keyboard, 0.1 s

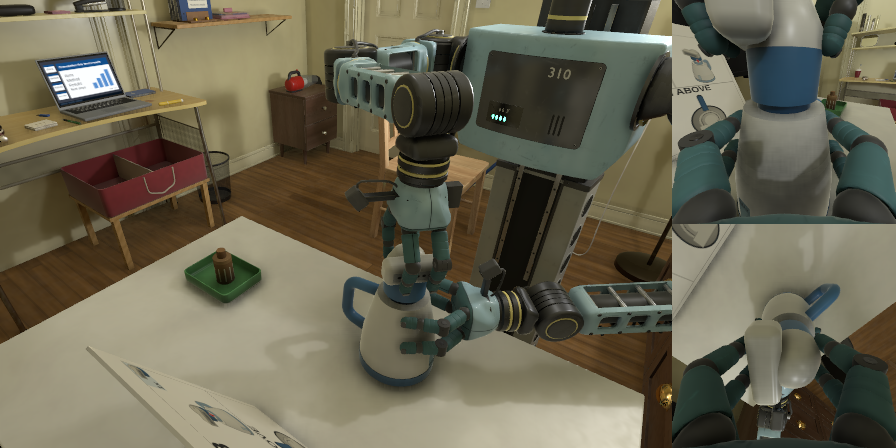R 103 333 433, 0 100 0, -17 0 99, 59, tips 18 -37 131, 19 38 131, -19 38 131, -19 -37 131. L 106 421 441, -100 0 0, 0 1 100, 69, tips 19 42 131, 19 -43 131, -19 -56 131, -19 56 131. Base. Camera 522, 0 52 85, 100 -1 0

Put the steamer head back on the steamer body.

R> a1 e7 x15 L> x15
